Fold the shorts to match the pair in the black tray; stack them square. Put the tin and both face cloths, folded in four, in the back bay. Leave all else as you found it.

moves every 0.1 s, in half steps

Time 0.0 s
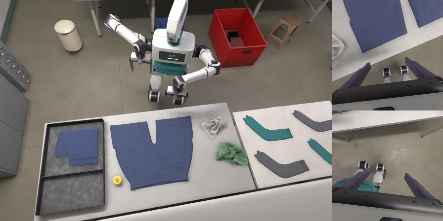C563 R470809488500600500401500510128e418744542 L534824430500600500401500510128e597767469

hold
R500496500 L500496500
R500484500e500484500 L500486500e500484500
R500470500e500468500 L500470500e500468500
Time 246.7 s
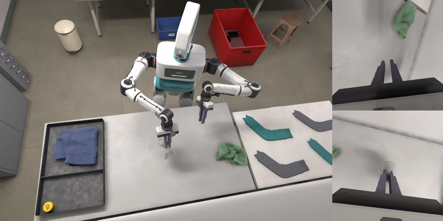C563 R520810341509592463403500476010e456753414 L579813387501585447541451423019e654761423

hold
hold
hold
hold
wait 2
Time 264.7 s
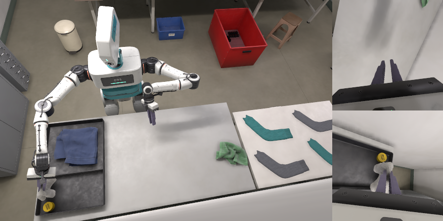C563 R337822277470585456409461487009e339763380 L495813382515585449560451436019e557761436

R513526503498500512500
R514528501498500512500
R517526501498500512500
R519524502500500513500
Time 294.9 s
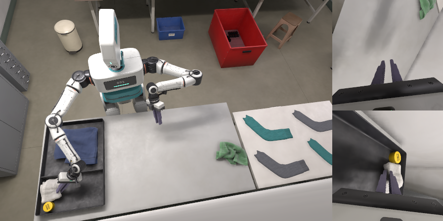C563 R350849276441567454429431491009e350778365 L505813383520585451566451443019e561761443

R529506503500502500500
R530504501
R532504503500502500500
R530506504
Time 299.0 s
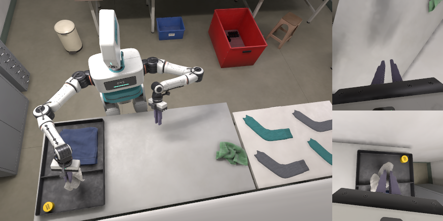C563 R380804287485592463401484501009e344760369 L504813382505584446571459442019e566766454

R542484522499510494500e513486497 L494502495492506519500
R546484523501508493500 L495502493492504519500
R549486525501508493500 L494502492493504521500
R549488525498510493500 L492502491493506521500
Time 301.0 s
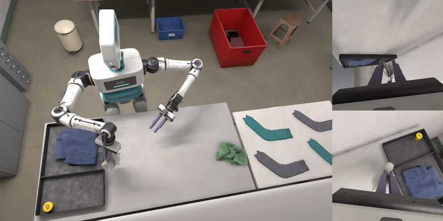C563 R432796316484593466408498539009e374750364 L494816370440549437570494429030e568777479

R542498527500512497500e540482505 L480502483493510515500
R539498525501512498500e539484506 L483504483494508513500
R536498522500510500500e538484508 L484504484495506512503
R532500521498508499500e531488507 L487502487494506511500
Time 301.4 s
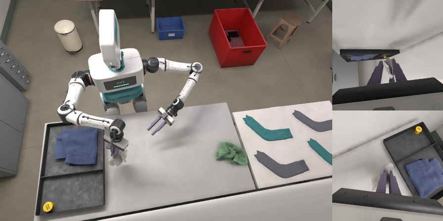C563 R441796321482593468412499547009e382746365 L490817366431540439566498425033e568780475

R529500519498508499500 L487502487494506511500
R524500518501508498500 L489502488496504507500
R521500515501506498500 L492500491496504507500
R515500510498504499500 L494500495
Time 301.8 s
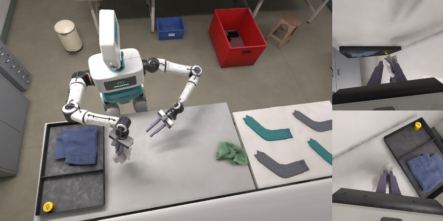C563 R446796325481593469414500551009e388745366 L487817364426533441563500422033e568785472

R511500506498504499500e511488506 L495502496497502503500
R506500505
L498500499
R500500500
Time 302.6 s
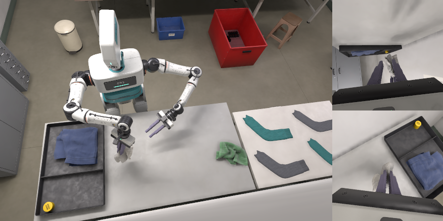C563 R448796326481593468415500552009e389744367 L486817363425531441562500422033e567786471

hold
hold
hold
hold
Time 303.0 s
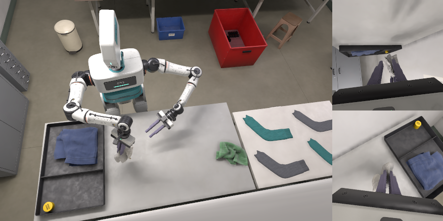C563 R448796326481593468415500552009e389744367 L486817363425531441562500422033e567786471

hold
hold
L490504490500504503500
L482508478498510506500e494518464
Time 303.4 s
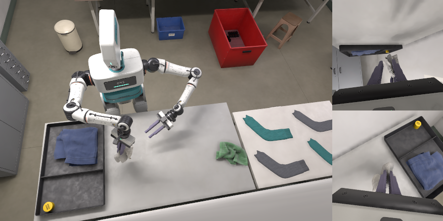C563 R448796326481593468415500552009e389744367 L485817362424530443560500420033e567787469

L473510467496516507500
L466512459495518509500
L463514457495518509500
L465514458495518509497
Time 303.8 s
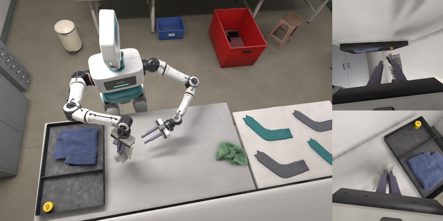C563 R448796326481593468415500552009e389744367 L478820353415522453548501412033e563795456

L465514458495518509500
L466514456495518509500
L466514456495518509500
L466512459495518509500
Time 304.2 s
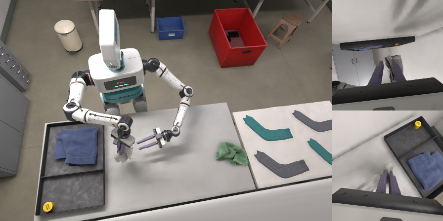C563 R448796326481593468415500552009e389744367 L470823343407514466535501406030e553804440

L471510466496514507500
L480508473496510505500
L491504485499506502500
L497502495
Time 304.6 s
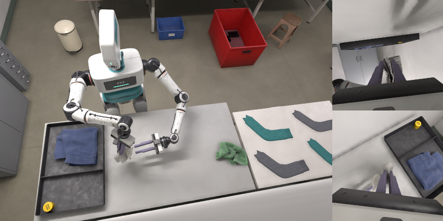C563 R448796326481593468415500552009e389744367 L466825339404510473527500404030e545807430

L500502500500500500497
hold
hold
hold
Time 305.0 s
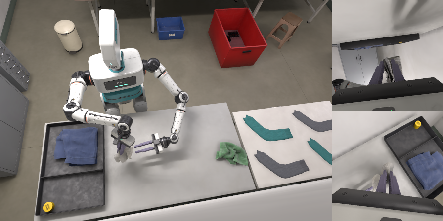C563 R448796326481593468415500552009e389744367 L466825339404510473527500404027e545807430

hold
hold
L490500497
L478502492500498500500
L470504489
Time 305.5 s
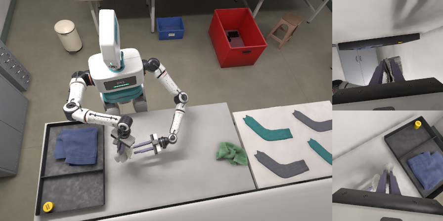C563 R448796326481593468415500552009e389744367 L463825338405510472528500404027e544807429

L470506489
L468504489
L468504489
L472504490
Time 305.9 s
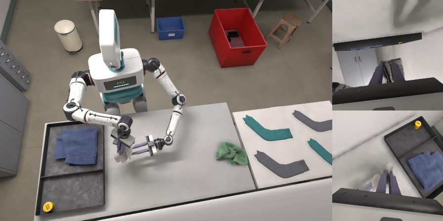C563 R448796326481593468415500552009e389744367 L456826335405510472528500404027e540808426

L476504491
L487502494
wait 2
L500500500500500500490
hold
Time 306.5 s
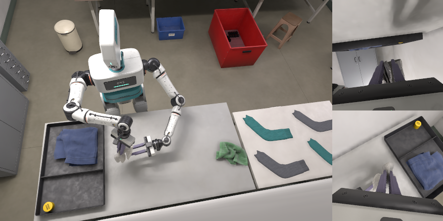C563 R448796326481593468415500552009e389744367 L454826334405510472528500404027e538809425

hold
hold
L502500501500500500497
hold
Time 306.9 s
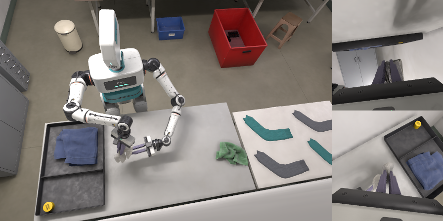C563 R448796326481593468415500552009e389744367 L454826334405510472528500404016e538809425

L500500500
hold
L500500500500500500492
L500500500500500500492
L500500500500500500495
hold
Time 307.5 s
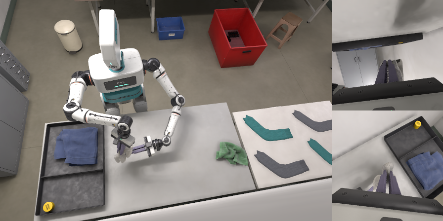C563 R448796326481593468415500552009e389744367 L454826334405510472528500404007e538809425

hold
hold
hold
hold
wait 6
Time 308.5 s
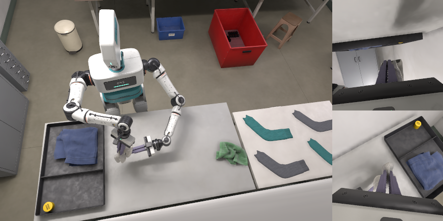C563 R448796326481593468415500552009e389744367 L454826334405510472528500404004e538809425

R499504502500494500500 L512492505501500493500
R499506502498488499500 L526484509503500487500
R499508502497486497500 L531480510506502484500
R499508502500486497500 L531482510506502484500e528452500
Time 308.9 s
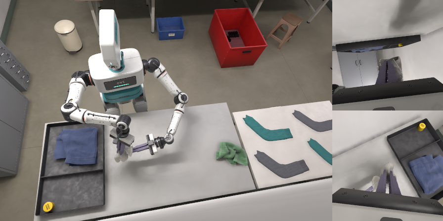C563 R447797326485593466410502545009e386744366 L459823336406520472528500404004e543803426

R497508500500486497500 L531482510504502485500
R500508500498486496500 L531480510504502485500
R499508502498484496500 L531480510503504484500
R499508502500484497504 L529482509504504483500
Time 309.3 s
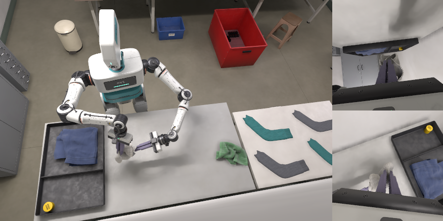C563 R447799326491593463406504534009e381746365 L466819338409532475527499404004e549794427

R499510502498484499500 L522478508506500484500
R497514500497482497508 L516474508503498484500
R497514500498482496500 L512472507501498486500
R496514499500482497510 L512472505503498484500
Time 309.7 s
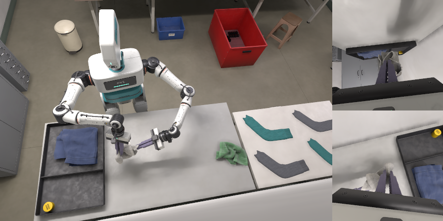C563 R447802327498592461403507522020e375748364 L470813339414543474528498404004e552785428

R496514502498482499500 L513472506503498484500
R496514502497484497494 L515472507503498484500
R496514502498484496500 L515472507503498484500
R496514502500484497500 L511472506501498486500
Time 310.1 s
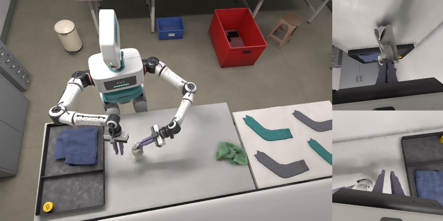C563 R446805327505592460401509509019e369750364 L473807341420554473530497405004e554777429

R499508502498486499510 L507482504500498490500
R502502501498490499513 L503490503499500494500
R502502501500494500500 L502492501500500497500
R500502500500494500519 L502494501500500497500
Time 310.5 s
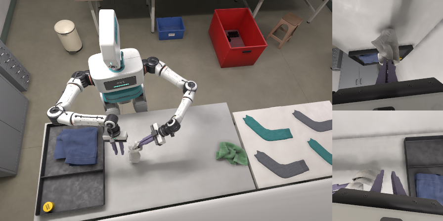C563 R446806327508591460400509502027e366752364 L474805341423558473530496405004e554773429

R500502500498492499500 L502494501500498497500
R502500501498492499513 L502494501500498497500
R502500501498494499500 L502494501501500496500
R500502503498494499500 L503494503501500496500
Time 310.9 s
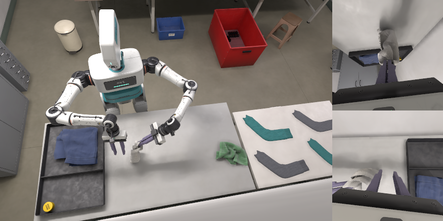C563 R446806327511591459401510496040e364752364 L474803342425560472531495405004e554771429

R492500504497490497500 L505486504499498494500
R486496504494486498500e468496507 L511478506499498492500
R482494506493484499500 L513472506499498492500
R482494506493484499500 L513474506499498492500
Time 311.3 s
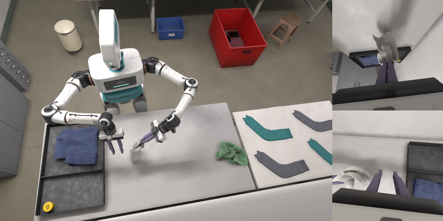C563 R443805329517589457402511485040e358752365 L476799343429564471532493406004e555767430

R482496506493486499500 L512474507499498492500
R482496506493486499500 L512474507499498492500
R482496506493484499500 L512474507499498492500e501470508
R482496506494484498500 L512474507499498492500
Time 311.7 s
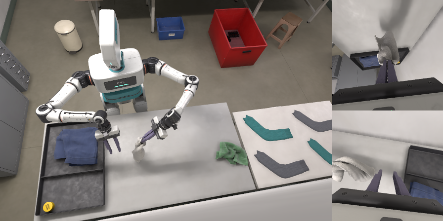C563 R439805330523586454404511473040e350754367 L479793344434568469533490406003e555761432

R482496506494486498500 L513472506499498492500
R484494507493486499500 L513474506499498492500
R484496507493486499500 L513472506499498492500
R482496506493484499500 L514474509499498492500
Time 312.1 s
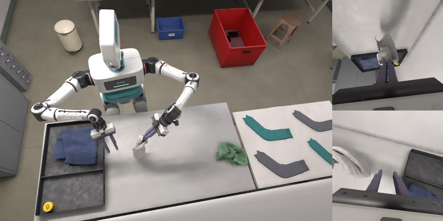C563 R435804331529583452408510462040e342756370 L482787346439572468534488407003e555756433

R487500510491484498500 L513476506498498490500
R493506512490482497500 L512478505499498492500
R494510513488480495500 L509478505499498492500
R494508513489482494500 L509476505499498492500
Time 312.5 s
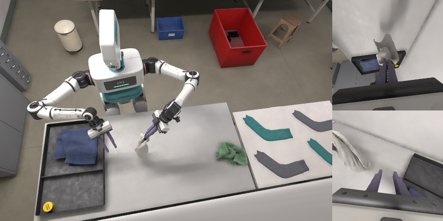C563 R433805334538578450415509448040e334759374 L485782347444576467535485407003e554752434

R494508513489482494500 L509476505499498492500
R494508513488482495500 L512478505499498492500
R494508513488480495500 L511478506499498492500
R494508516491480495500 L511478506499498492500
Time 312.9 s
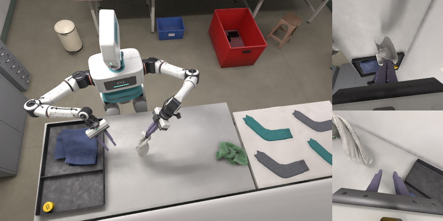C563 R432806337549572450424507436040e326764379 L487777348450579466535482408003e553748435

R493508515491482495500 L509478505499498492500
R494508513488482495500 L509478505499500492500
R494508516488480495500 L512476505498498493500
R494508516489480494500 L512478505498498493500
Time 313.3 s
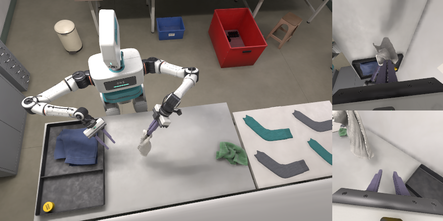C563 R431808340558565452434503425040e318767386 L489772350455582465535480409003e552745435

R503508513491482492500 L507488504
R510510510492482491500 L502496501
R512512510493482489500
R512512510493484489500
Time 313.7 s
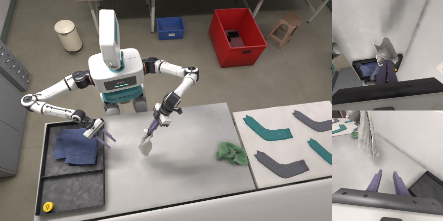C563 R433810343569558457445503416040e314771392 L490771350456582465535479408003e552744435

R512510510493484489500
R512510510492482491500
R511512512492482491500
R511512512493482489500
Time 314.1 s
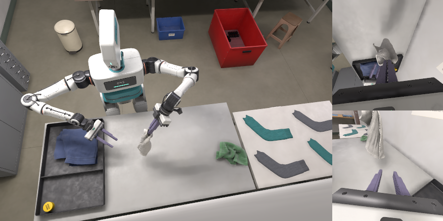C563 R435813345579550463457501410040e312773395 L490771350456582465535479408003e552744436

R513512513493482489500
R511512512493484489500
R506506505495490493500
hold
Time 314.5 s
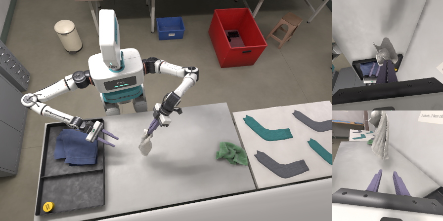C563 R437815347585543469466500406040e311774396 L490771350456582465535479408003e552744436

hold
hold
hold
hold
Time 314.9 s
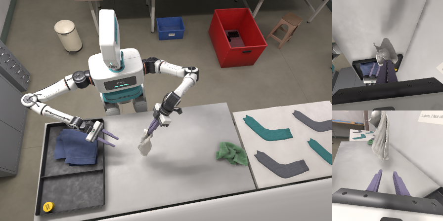C563 R437814347585544469466500406040e311774396 L490771350456582465535479408003e552744436

hold
hold
hold
hold
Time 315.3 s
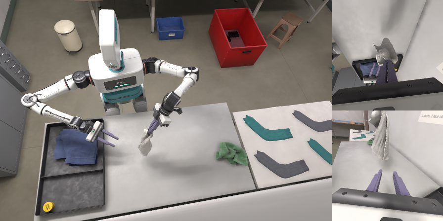C563 R437814347585544469466500406040e311774396 L490771350456582465535479408003e552744436

hold
hold
hold
R502500501 L498500499500496500500
R504500501500502500500 L500500497500494500500
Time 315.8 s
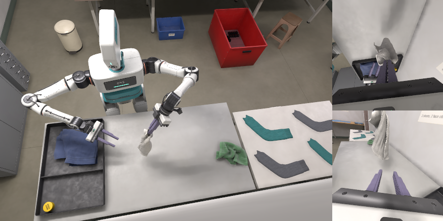C563 R437814347585544469466500406040e311774396 L490771350456582464536480409003e552744436

R506500499 L501502496500490500500
R507500501500504500500 L501502496500488500500
R508502499 L501502496500484500500
R510502500500504500500 L501504493500480500500
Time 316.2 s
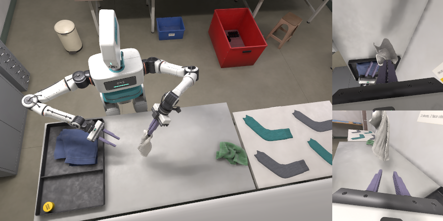C563 R439815347584544467464500407040e312775394 L490771349459583461544480412003e552743436

R511500499500506500500e507498488 L501504493500478500500
R514500499500506500500 L501504493501476498500
R516500500500506500500 L502504491501474498500
R514500499500506500500 L500504490502474501500e492480504
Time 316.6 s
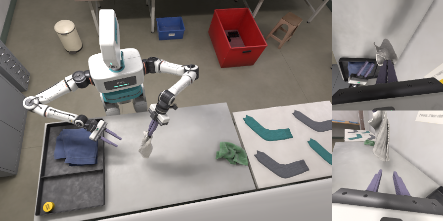C563 R442815347582544464460500408040e314775391 L490772347468583455559480421003e551740437

R515498497500506500500 L500504490502474501500
R517500498500506500500 L502504491500474500500
R516502500500506500500 L502506491501474498500
R514500499500506500500 L502504491501474498500
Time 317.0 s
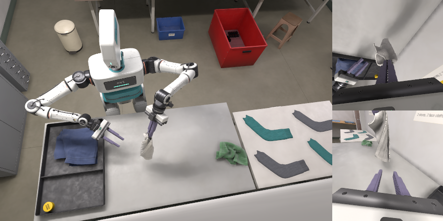C563 R445815347581544460456500410040e317777387 L490774345477584450573481434003e549736437

R514500499500506500500 L502504491502474501500
R517498498500506500500 L502504491502474501500
R517500498500506500500 L504504493500474500500
R515500497500506500500 L502504491501474498500
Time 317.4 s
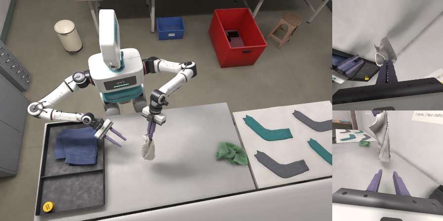C563 R449815346579544456452500413040e321780384 L491774343487584447584482450003e546733436

R516500500500506500500 L502506491501474498500
R514500499500506500500 L502504491500474500500
R515500497500506500500 L504504493502474501500
R517500498500506500500 L504506493502474501500
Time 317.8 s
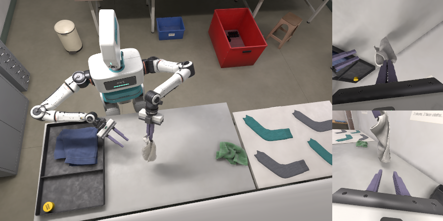C563 R452815346577544453448500415040e326782380 L491776341497585447593482467003e542730433

R515500497500506500500 L502506491500474500500
R515500497500508500500 L502504491502474501500e472482490
R518500497500508500500 L502502491500474503500
R518498497498506499500 L502504491500474503500
